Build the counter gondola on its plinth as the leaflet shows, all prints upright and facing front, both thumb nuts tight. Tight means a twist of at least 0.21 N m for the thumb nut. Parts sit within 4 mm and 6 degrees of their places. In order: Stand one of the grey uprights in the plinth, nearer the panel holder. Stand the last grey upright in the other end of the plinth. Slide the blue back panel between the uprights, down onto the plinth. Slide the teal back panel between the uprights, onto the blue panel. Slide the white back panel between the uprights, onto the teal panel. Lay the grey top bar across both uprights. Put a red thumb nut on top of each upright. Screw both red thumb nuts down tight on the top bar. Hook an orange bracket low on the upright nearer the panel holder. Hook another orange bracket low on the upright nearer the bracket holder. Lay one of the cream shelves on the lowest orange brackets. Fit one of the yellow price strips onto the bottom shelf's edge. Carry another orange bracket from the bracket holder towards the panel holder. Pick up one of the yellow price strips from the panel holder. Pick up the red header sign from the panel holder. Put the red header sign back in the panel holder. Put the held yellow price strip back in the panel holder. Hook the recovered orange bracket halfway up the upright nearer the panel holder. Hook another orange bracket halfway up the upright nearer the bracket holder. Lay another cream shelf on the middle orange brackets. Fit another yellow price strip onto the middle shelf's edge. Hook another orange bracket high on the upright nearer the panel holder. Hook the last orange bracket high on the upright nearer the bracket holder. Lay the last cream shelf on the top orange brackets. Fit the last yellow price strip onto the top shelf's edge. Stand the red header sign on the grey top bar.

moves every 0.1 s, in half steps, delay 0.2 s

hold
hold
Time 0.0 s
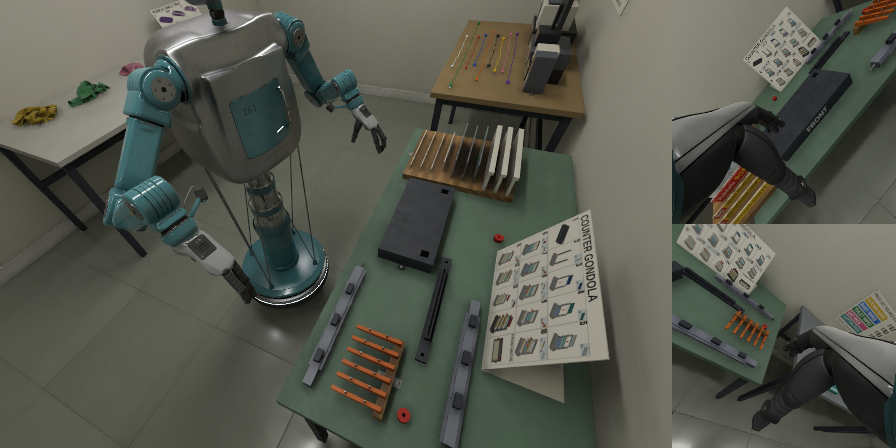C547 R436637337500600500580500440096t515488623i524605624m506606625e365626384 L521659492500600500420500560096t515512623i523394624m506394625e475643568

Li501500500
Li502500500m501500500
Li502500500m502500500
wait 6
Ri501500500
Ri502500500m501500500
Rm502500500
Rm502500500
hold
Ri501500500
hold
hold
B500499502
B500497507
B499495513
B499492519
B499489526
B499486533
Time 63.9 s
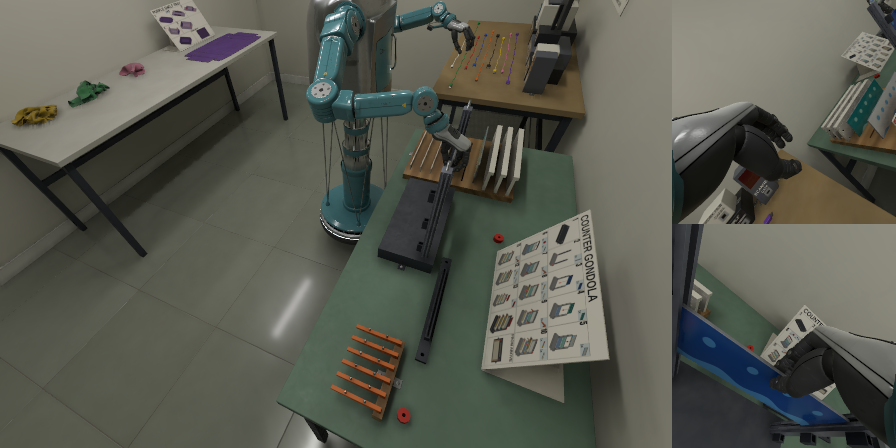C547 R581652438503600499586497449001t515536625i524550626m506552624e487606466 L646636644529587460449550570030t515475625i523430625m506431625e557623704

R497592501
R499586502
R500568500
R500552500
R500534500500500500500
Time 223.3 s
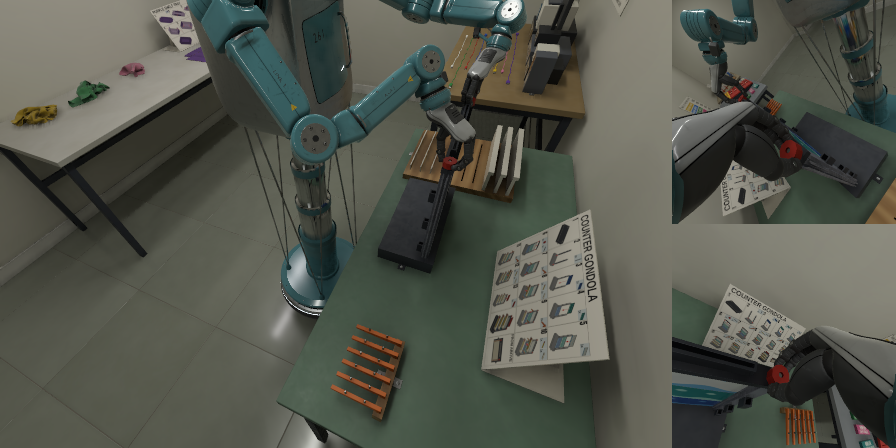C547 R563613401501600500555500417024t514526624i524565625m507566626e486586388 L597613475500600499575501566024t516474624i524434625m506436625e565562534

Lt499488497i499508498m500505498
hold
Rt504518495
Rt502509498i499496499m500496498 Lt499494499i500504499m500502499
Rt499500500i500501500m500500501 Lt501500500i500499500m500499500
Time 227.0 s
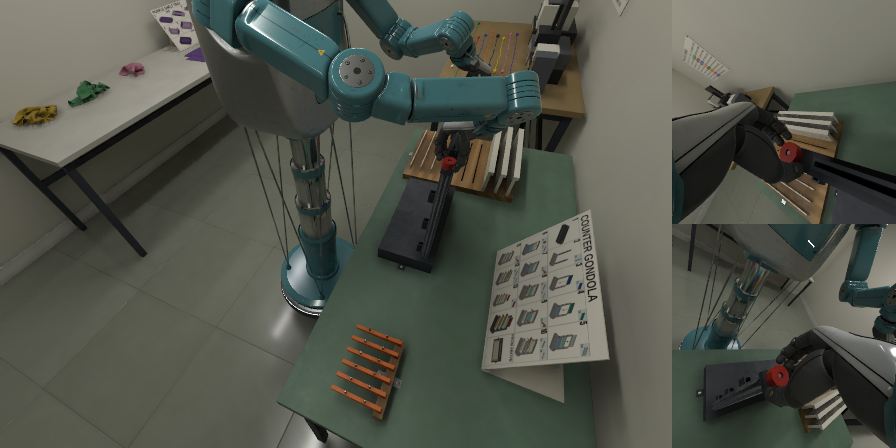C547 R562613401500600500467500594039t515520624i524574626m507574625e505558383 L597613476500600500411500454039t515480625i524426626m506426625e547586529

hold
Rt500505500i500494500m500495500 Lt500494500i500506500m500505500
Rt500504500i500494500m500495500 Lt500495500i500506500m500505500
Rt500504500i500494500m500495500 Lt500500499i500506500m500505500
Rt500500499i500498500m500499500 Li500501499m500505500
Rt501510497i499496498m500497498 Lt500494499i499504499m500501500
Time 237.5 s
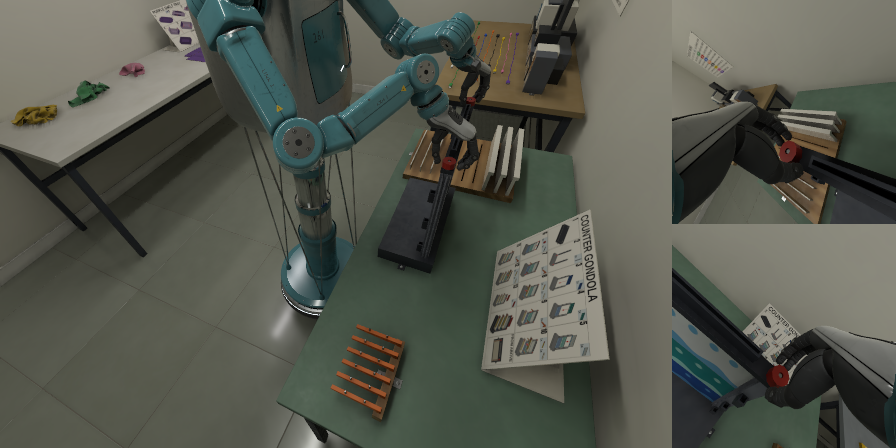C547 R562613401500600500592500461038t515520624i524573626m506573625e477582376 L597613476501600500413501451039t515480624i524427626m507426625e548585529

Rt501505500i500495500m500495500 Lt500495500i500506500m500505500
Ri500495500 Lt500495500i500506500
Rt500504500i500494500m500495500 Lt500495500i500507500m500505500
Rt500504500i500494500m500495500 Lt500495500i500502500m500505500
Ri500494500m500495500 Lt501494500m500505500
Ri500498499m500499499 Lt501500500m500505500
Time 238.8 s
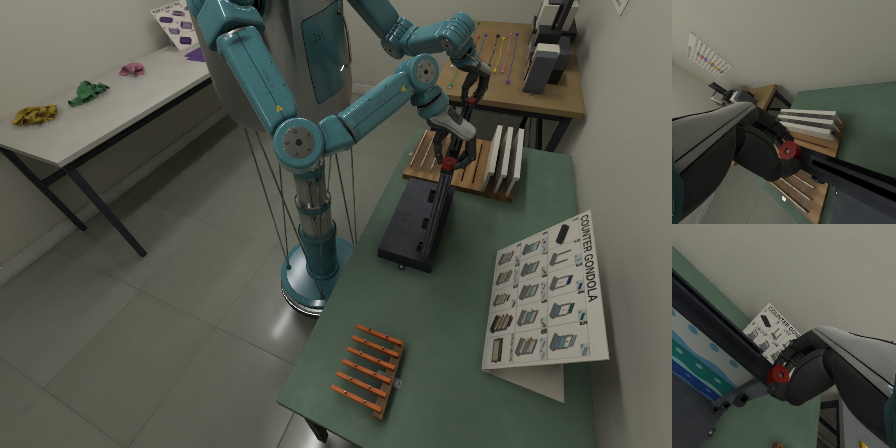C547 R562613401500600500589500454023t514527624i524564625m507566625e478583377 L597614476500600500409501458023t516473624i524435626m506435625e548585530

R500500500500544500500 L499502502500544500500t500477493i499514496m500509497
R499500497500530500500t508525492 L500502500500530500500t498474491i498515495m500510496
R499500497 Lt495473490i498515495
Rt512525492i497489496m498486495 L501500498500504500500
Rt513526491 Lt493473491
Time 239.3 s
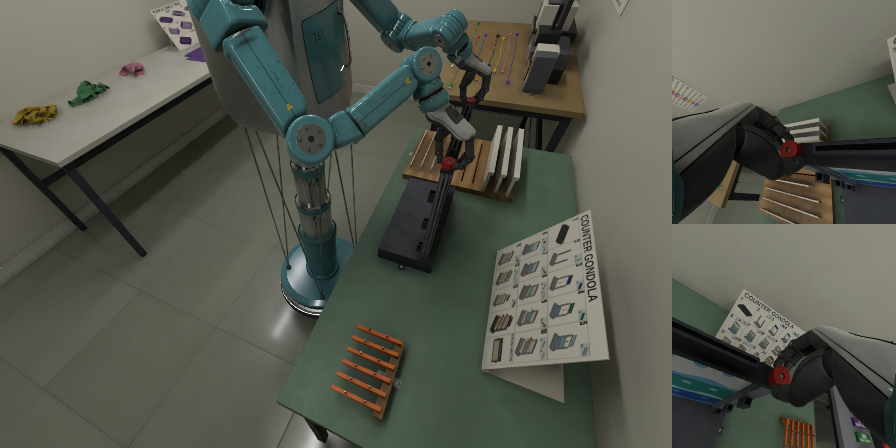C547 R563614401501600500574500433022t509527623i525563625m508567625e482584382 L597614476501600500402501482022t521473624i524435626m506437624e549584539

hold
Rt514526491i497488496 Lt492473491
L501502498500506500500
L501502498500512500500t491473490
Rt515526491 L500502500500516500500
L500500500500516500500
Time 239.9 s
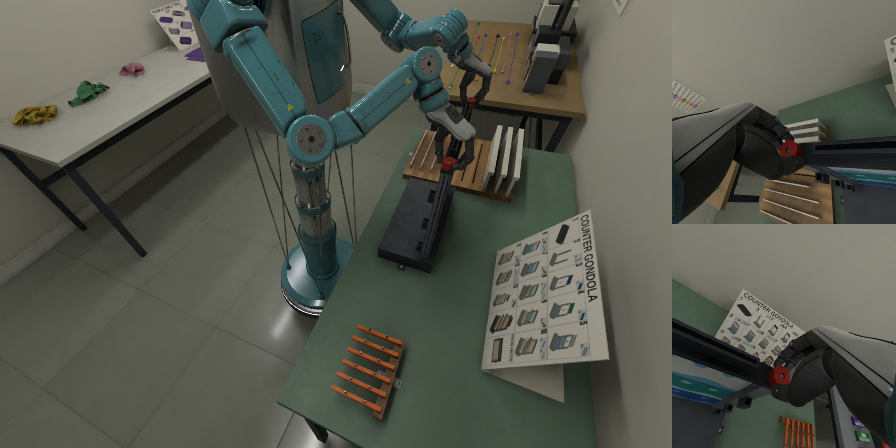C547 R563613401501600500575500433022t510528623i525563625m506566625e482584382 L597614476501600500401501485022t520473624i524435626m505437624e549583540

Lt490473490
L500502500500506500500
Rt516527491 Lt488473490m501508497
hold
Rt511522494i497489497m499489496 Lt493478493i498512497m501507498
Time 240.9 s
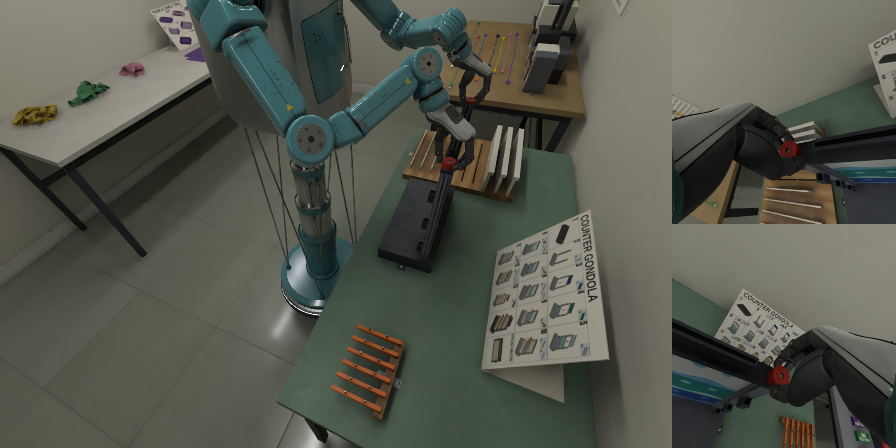C547 R563613401500600500574500433026t510525624i525565625m506567625e482584382 L597614476500600500400500492025t522475625i524433626m505436625e549583542

Rt501495500i500505500m500505500 L500500500t498505500i500494500m500494500
Rt503495500i499507500m500505500 Lt496506499i500494499m501492500
Rt503497500 Lt495503500
Rt503499500 Lm501497501
L500498500
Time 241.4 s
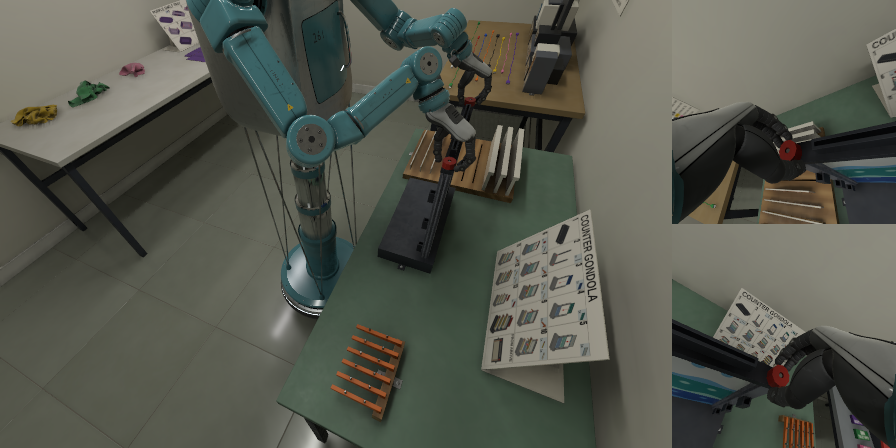C547 R563613401500600500574500433038t513520624i524573625m506573625e482584383 L597614476500600500400500493039t517481624i524427625m506427625e549583542

R500490500 L500490500t499499500
R500476500 L500478500
R499458497 L501458498
R497442497 L501444498502502501500t499500500
R486434486500496500500 L502446494503508499500
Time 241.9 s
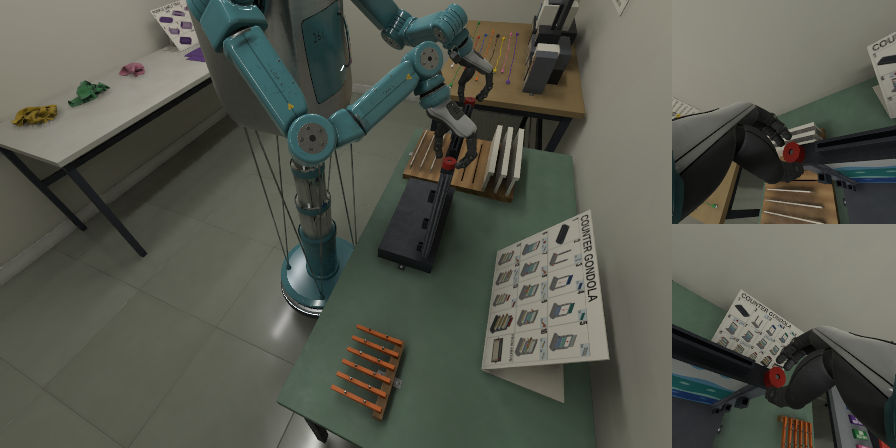C547 R562609401500600500574500433038t515520624i524574625m506573625e484583382 L597609476501600500400501493038t516480624i524426625m506427626e550582541

R475432471500492500500 L502456488506516496500
R461434455499490502500e478472451 L505460482509524493500
R450434445499488502500 L507462477509528493500
R441440437500488500500 L511472472510532491500
R438448433502488501500 L510484468510532491500
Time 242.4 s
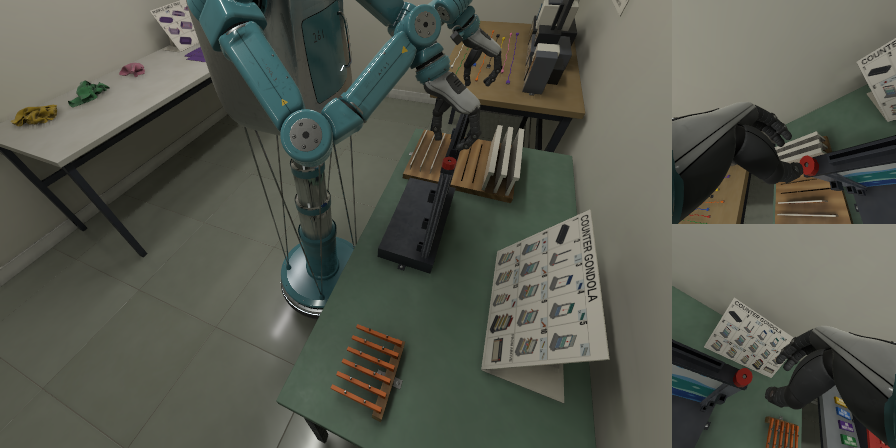C547 R555591392500600500578499438038t515520624i524574625m506573625e480577372 L599597473505600505401505509038t515480624i524426625m506427626e555576539

R435456428501488503500 L511494466510532491500
R434462426499488502500 L514500464510534491500
R433466428500490500500 L514506463510534491500
R432466427500490500500 L513508460510532491500
R432468425499490502500 L512510464509530493500
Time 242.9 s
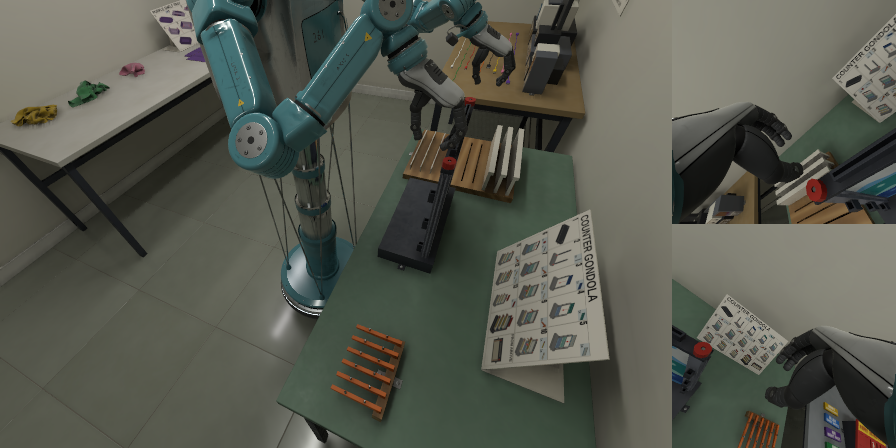C547 R536578371501600500585500448038t515520624i524574625m506573625e461570359 L603595463517598513410510543038t515480624i524426625m506427626e558573536

R432468425499490502500 L512508468507530492500
R436468431500490500500 L510504474507524494500
R441468437500492500500 L507502481506518496500e508488497
R452472447500494500500 L505502487503512497500
R463478458500494500500 L503502493501508498500
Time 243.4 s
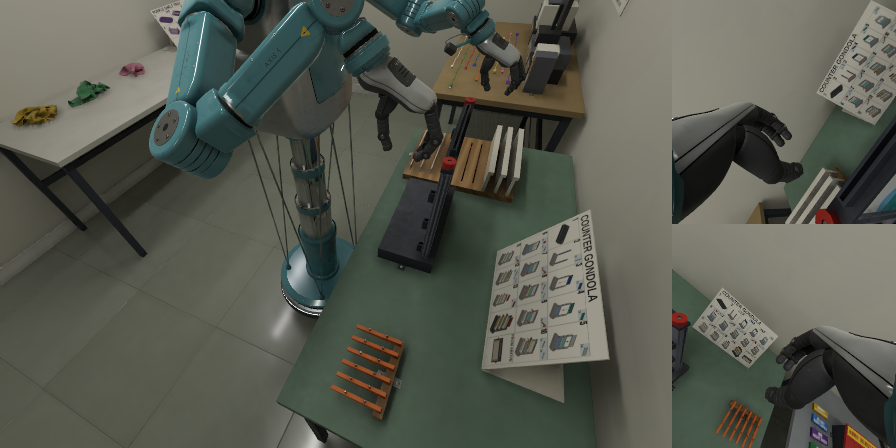C547 R519569352501600500590499456038t515520624i524574625m506573625e437560352 L606596455526596515422511562038t515480624i524426625m506427626e560570533

R475486471 L501500496501504498500
R484490481499498502500 L503500499
hold
hold
hold
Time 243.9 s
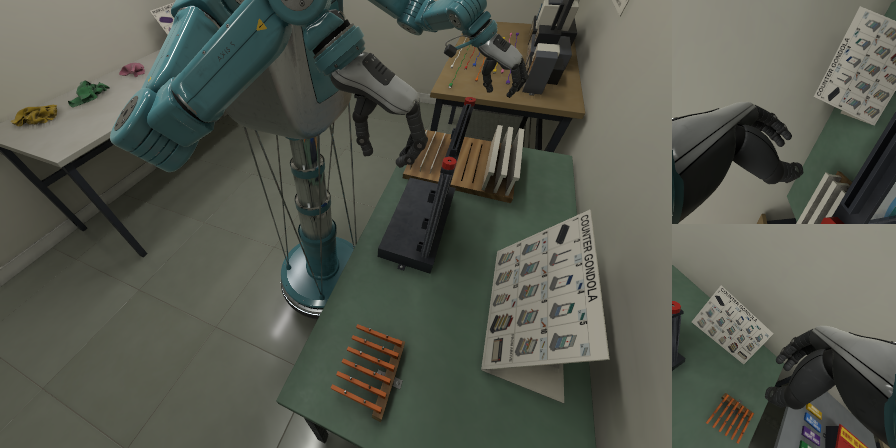C547 R514566346500600500591500458038t515520624i524574625m506573625e431556351 L607597455527595515424511564038t515480624i524426625m506427626e560570533

B500498497
B500490488
B500477474
B500465460
B499455448
B499447439
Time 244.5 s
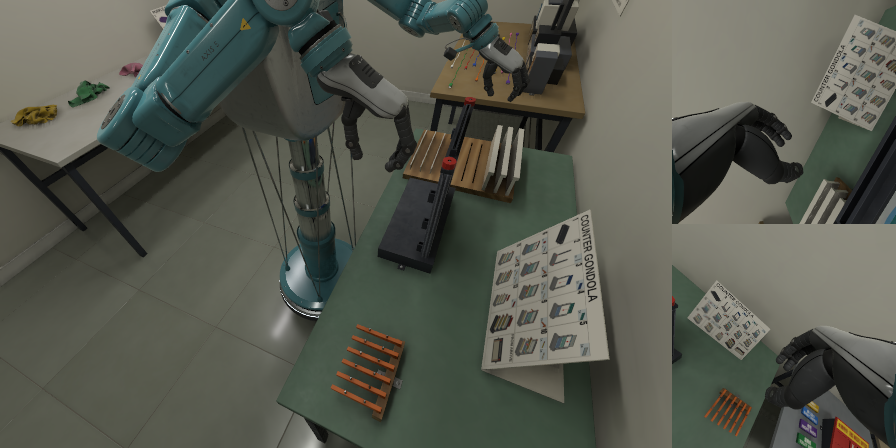C547 R505566339500600499588500453038t515520624i524574625m506573625e417556346 L603597442527595513428512568038t515480624i524426625m506427626e560570518

B498442433
R497500501 B497440430
B497440430
B498442432
B498447438
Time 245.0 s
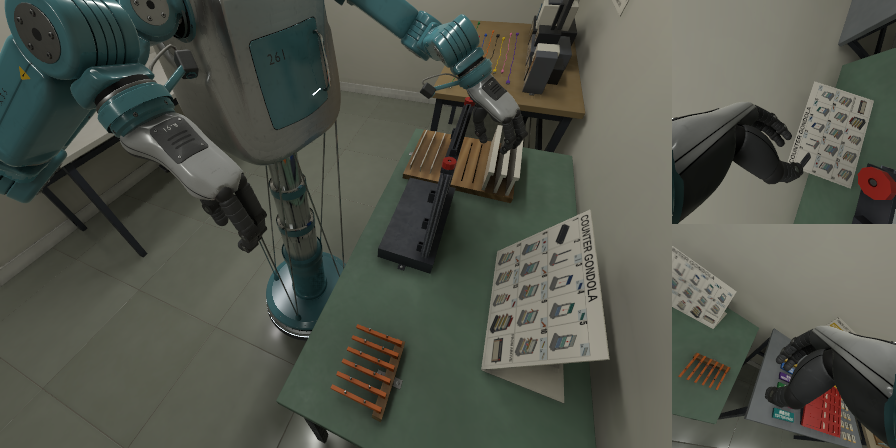C547 R453567306500600500574500433038t515520624i524574625m506573625e369556336 L573597381530595506447511584038t515480624i524426625m506427626e551570465

B499455447
B499465459
B500476472
B500488486
hold
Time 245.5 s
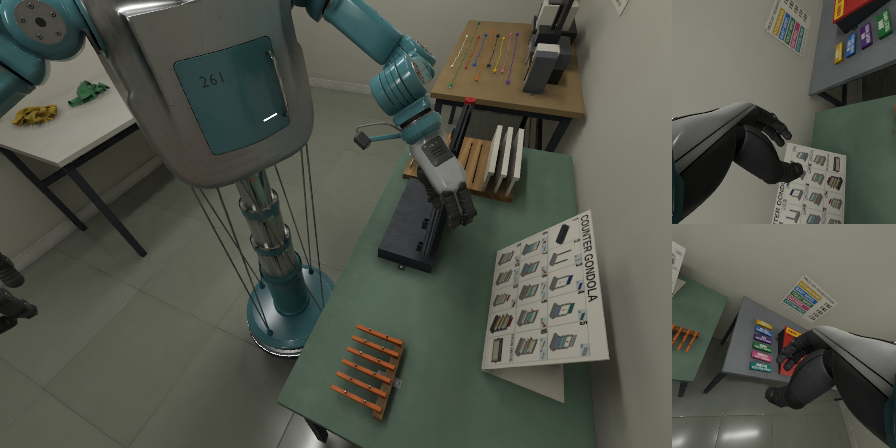C547 R404567290500600500558500419038t515520624i524574625m506573625e333556336 L538597339531595500465511593038t515480624i524426625m506427626e536570429

hold
hold
hold
hold
hold
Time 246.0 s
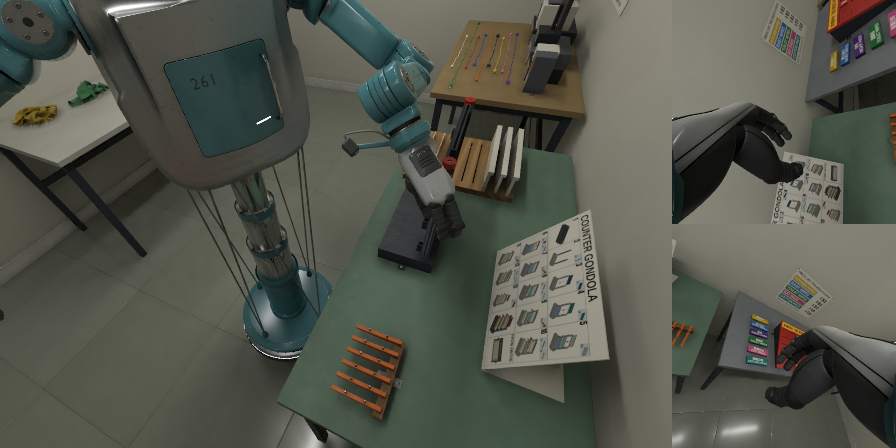C547 R402566290500600499557500418038t515520624i524574625m506573625e332556336 L537597337531595499467512594038t515480624i524426625m506427626e536570428

hold
hold
R500502500 L500502500
R498508499e498506499 L498508499e496514500
R500518500e496512500 L500518500e492528499
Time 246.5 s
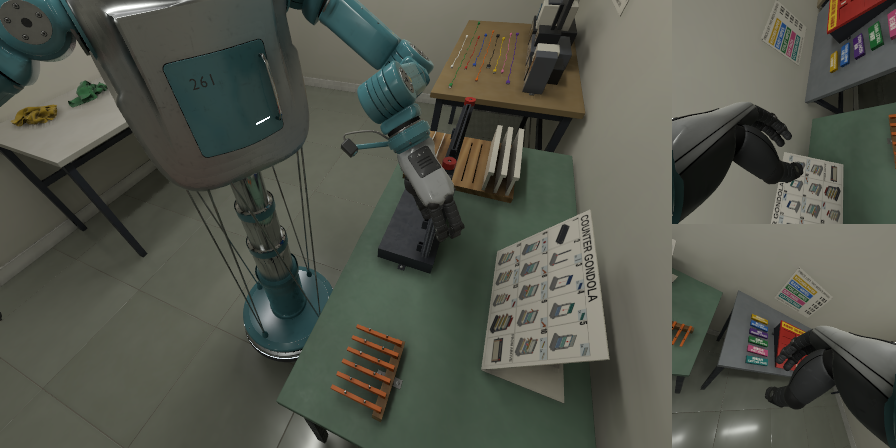C547 R402567290500600500557500418038t515520624i524574625m506573625e332556336 L536597337531595499467512594038t515480624i524426625m506427626e536570428

R500526500e496520500 L500526500e492538499
R500532500e496528499 L500532500e493544497
R500538500e498536499 L500538500e494550498
R500546500e497540501 L500546500e494554500
R501552498e497544503 L500554500e491556501
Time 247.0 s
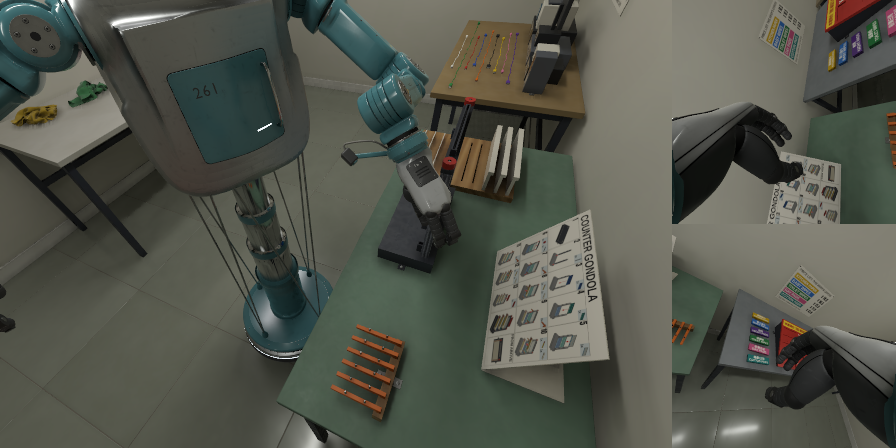C547 R402574290500600500557500418038t515520624i524574625m506573625e331563336 L536604337531595499467511594038t515480624i524426625m506427626e534580428

R500550500e497544503 L500552500e494554500
R500546500e497542501 L500546500e494552498
R500544500e498540499 L498542499e496550499
R500542500e501540498 L498542499e497548497
R500542500e501542498 L500544500e499548497
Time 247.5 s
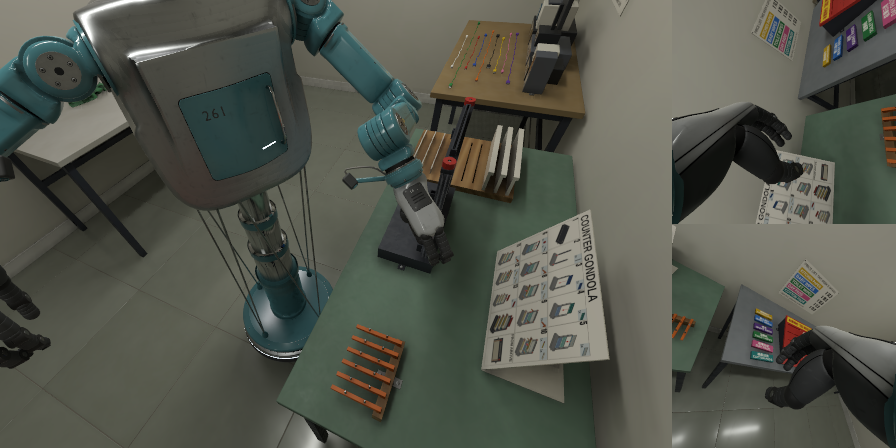C547 R402586289500600500557500418038t515520624i524574625m506573625e330574337 L536616337531595499467511594038t515480624i524426625m506427626e532595428

R500540500e501542498 L502542501e499548497
R500542500e501542498 L502542501e499548497
R500542500e501540498 L500540500e499548497
R500544500e501542498 L500544500e497550497
R500542500e501542498 L500542500e497548497
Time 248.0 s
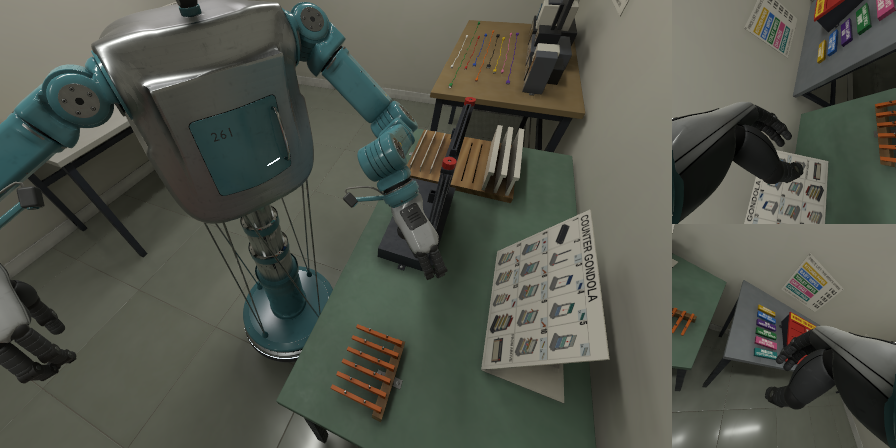C547 R402598289500600500557500418038t515520624i524574625m506573625e330586336 L536628337531595499467511594038t515480624i524426625m506427626e532608427

R500542500e501542498 L500542500e500546496
R500542500e501544498 L500542500e500548496
R500542500e501544496 L500542500e500550496
R500544500e503546497 L500544500e500550496
R500546500e503546497 L501546498e500550496
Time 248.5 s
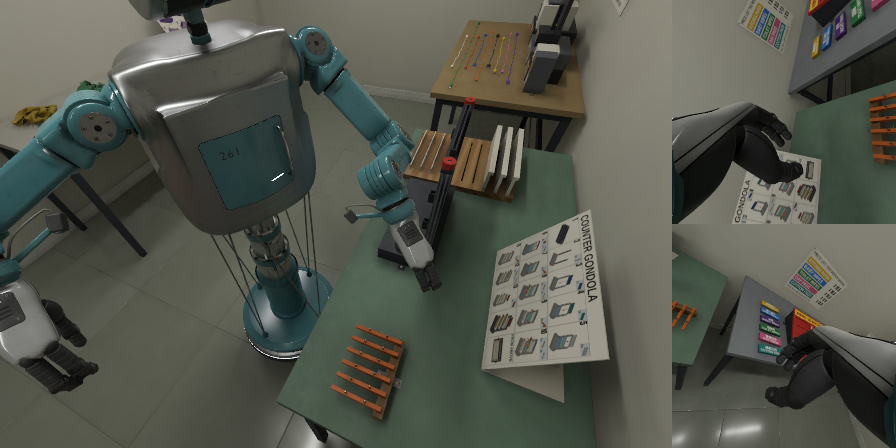C547 R402609289500600500557500418038t515520624i524574625m506573625e330597336 L536639337531595499467511594038t515480624i524426625m506427626e532621426

R500544500e503546497 L500544500e500550496
R501542498e504546495 L500542500e500550496
R500542500e504546495 L500542500e500550496
R500542500e503546497 L500542500e500550494
R500544500e503548497 L500544500e498552495
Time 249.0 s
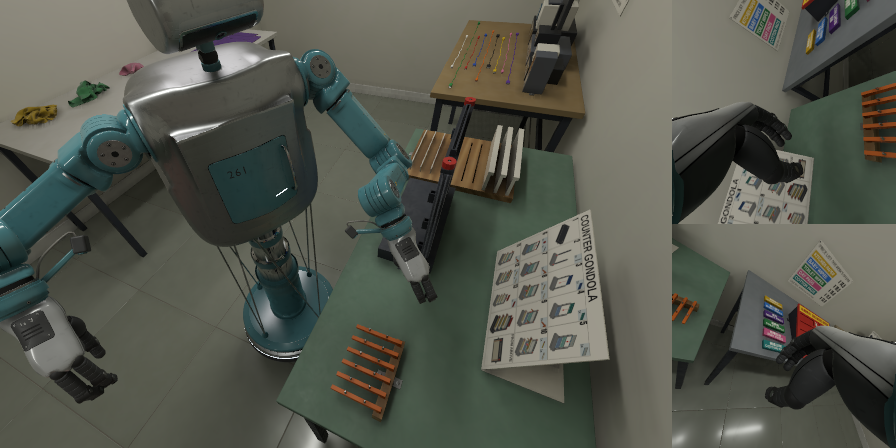C547 R402622289500600500557500418038t515520624i524574625m506573625e331610335 L536652337531595499467511594038t515480624i524426625m506427626e532635426

R500546500502500501500e505550498 L500546500e498552495
R500542500e506548496 L500542500e500550494
R500540500e504548495 L500540500e500550494
R500542500e505550498 L500542500e498552493
R500542500e505550498 L500544500e498552495
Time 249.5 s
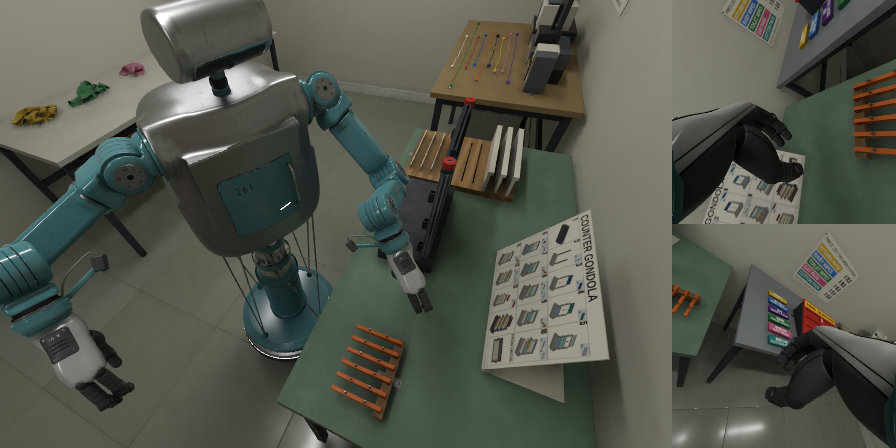C547 R402632289500600500557500418038t515520624i524574625m506573625e332623335 L536663337531595499467512594038t515480624i524426625m506427626e532648425

R500540500e505548498 L500540500e498550493
R500534500e504546495 L500534500e499548491
R500526500e503540493 L500526500e501546487
R499518502e502528494 L500516500e497534490
R499510502498500499500e501514498 L500508500e493520495
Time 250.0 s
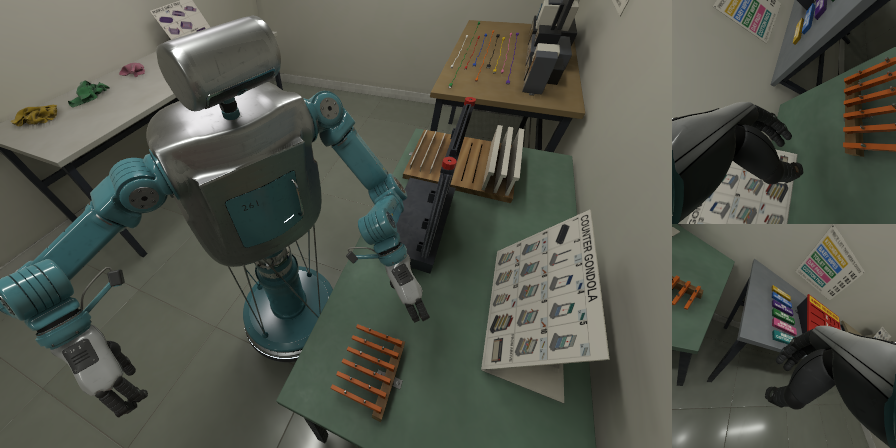C547 R402642289500600500557500418038t515520624i524574625m506573625e334636333 L536673337531595499467512594038t515480624i524426625m506427626e531662423

R499502502e499504502
Re499502502
L500502500
hold
hold
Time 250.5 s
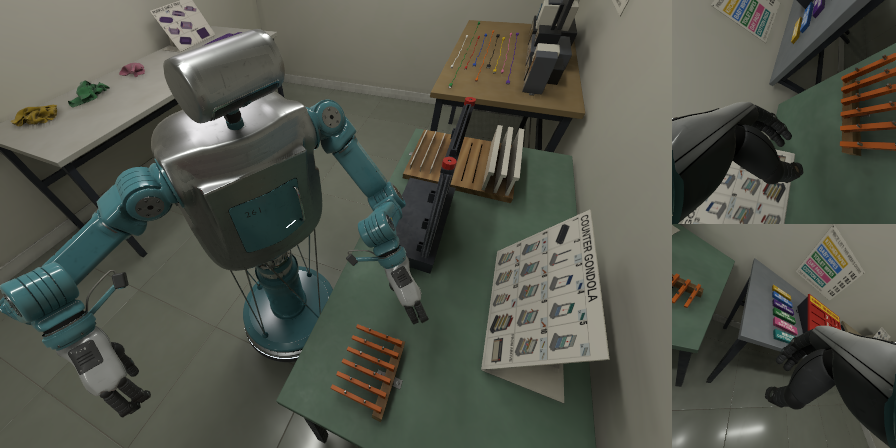C547 R402644290500600499557499418038t515520624i524574625m506573625e334638333 L536674337531595499467512594038t515480624i524426625m506427626e531664422

L493504491501504498500t500495500i500504500m500506500
L482510480501510496500t500489500i500510500
L465516463503518493500t500495500i500510500m500506499
L450522447504526491500t500496500i500504500m500506500
L437524435504532489500m500502500
L428526430504534489500t501489497i499503499m500505498
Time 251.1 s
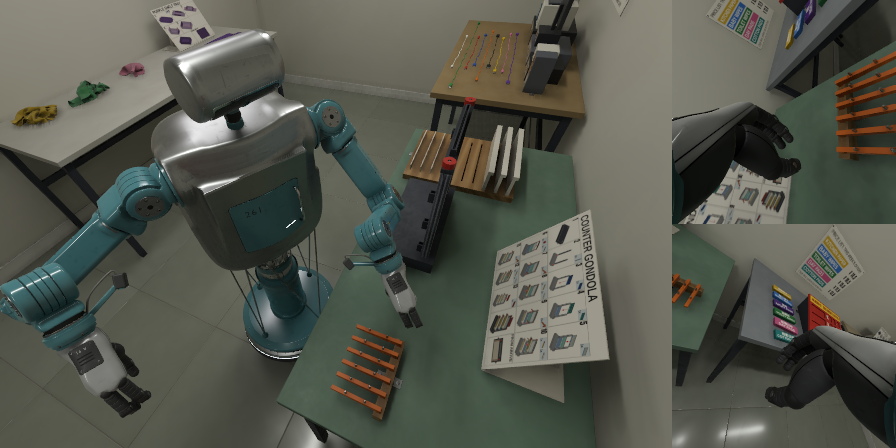C547 R402644290500600499557500418038t515520624i524574625m506573625e334638333 L529677329535594497479511597023t515473624i524436625m506434625e528664417

L427528427503536486500t500499500i499500500m500501500
L429528428503536486500t501492498i499504499m500505499
L435532428503536486500t499503501i501500501m500500501
L443536431504536489500t500497499i500502500m500502499
L457544439504534489500t501490497i500505499m500505498
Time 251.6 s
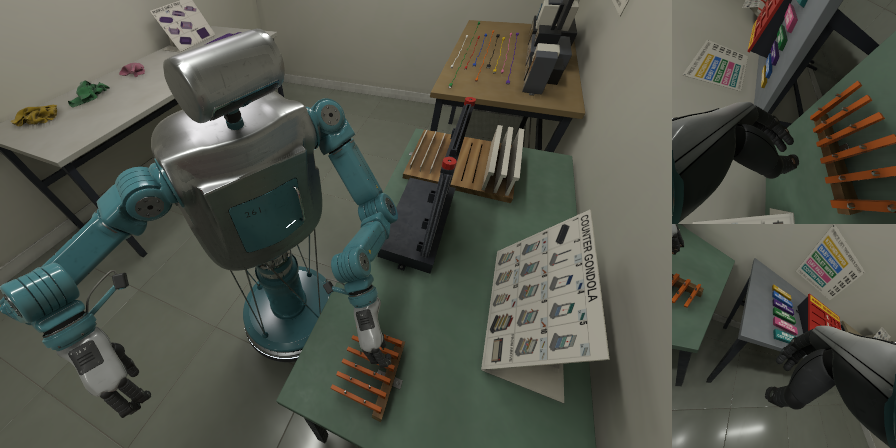C547 R402644290500600499557500418038t515520624i524574625m506573625e334638333 L512684309545589489512507599012t516466623i523438625m506439625e520661404

L471546446502532488500t500503501i500499500m500499500
L484544458501528492500i501498501
L492538469502522494500m500496502
L497528480501516496500i500499500
L496516488501510498500
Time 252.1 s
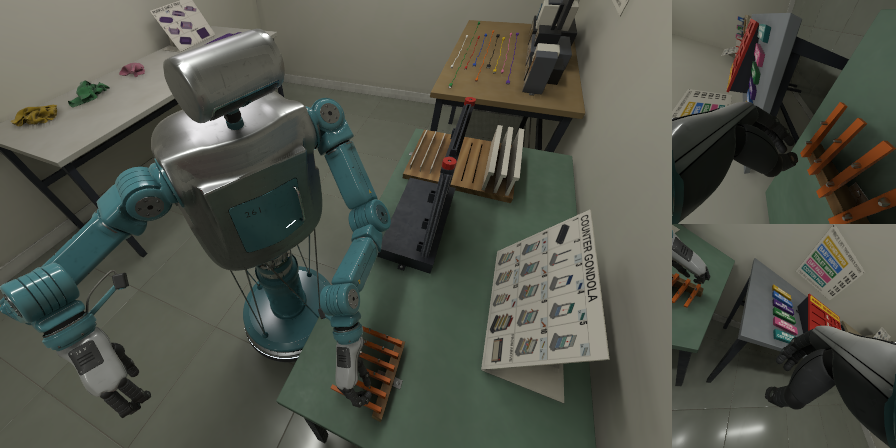C547 R402644290500600499557500418038t515520624i524574625m506573625e334638333 L505695296548585480538500593016t515468624i524437626m506438625e515657396

L498508495
hold
hold
hold
hold
L506510496
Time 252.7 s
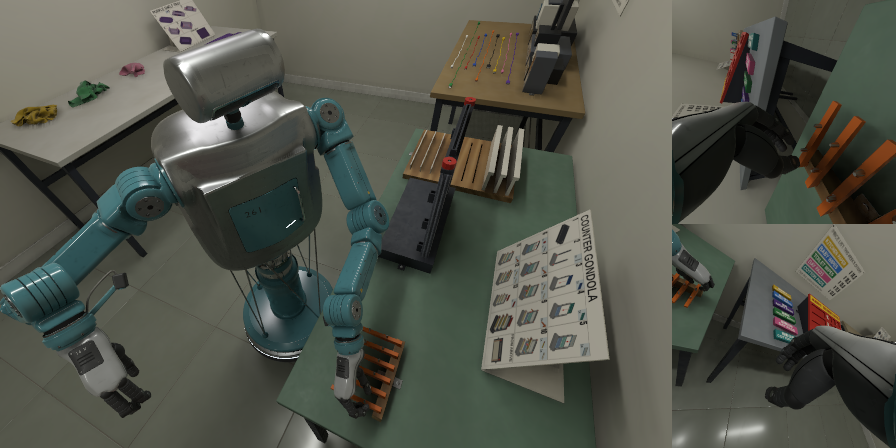C547 R402644290500600499557500418038t515520624i524574625m506573625e334638333 L504698294548585478542500591017t515469624i524437625m506437626e514656395

L514522492498502499500
L521534489
L523540490
L519532490e499490491
L511520494e504488491
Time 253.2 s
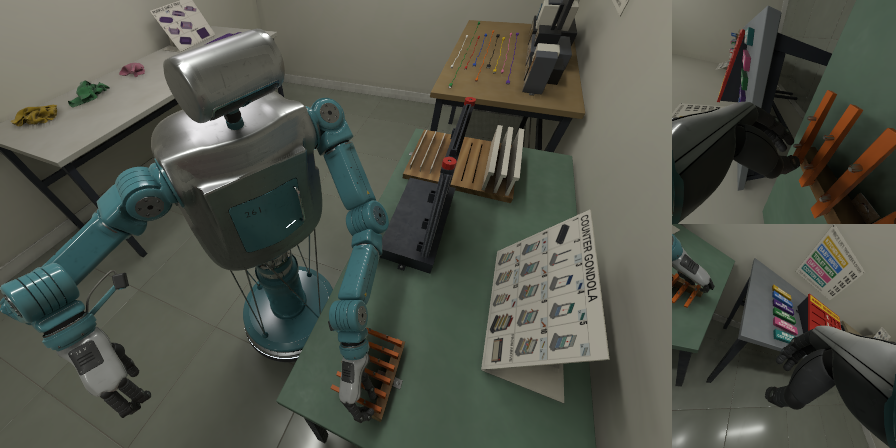C547 R402644290500600499557500418038t515520624i524574625m506573625e334638333 L509705292548584477543500590017t515469624i524437625m506437626e513656394

L506508496500500500500
hold
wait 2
Lt500494500i500504500m500505500
hold
Li500504500m500506500
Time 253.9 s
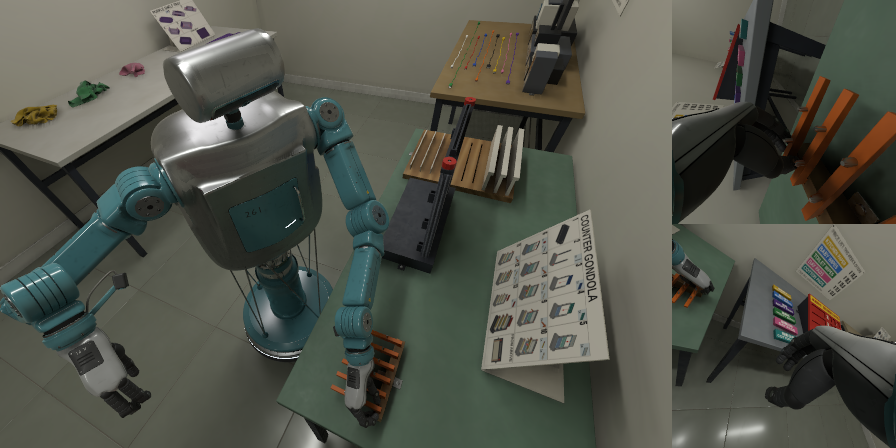C547 R402644290500600499557500418038t515520624i524574625m506573625e334638333 L510707291548584477543500590016t515469624i524438625m506438626e513654393

Lt500495500i500505500m500506500
Lt500499500i500501500m500501500
Lt500492498i499503499m500503498
Lt501485494i499504498m500506496
Lt502481492i499507497m499509495
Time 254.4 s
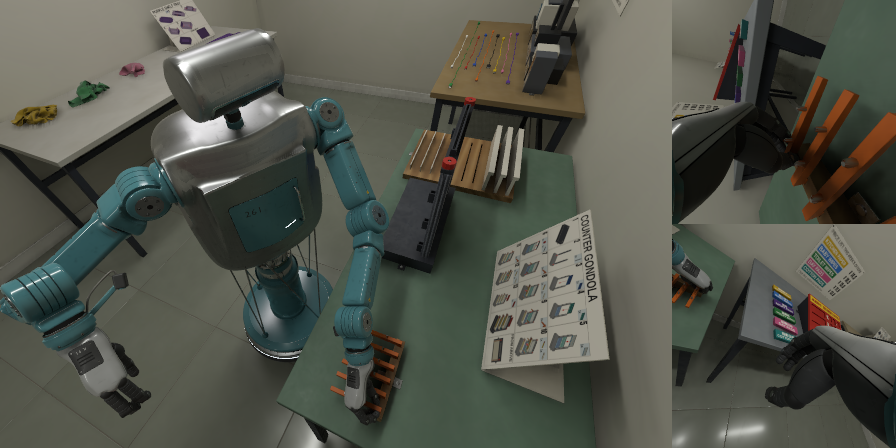C547 R402644290500600499557500418038t515520624i524574625m506573625e334638333 L510707291548584477543500590008t515465625i524442625m506443626e513654393

hold
Li499508497m499510495
L500492500t502482494
L497480501
L497464501
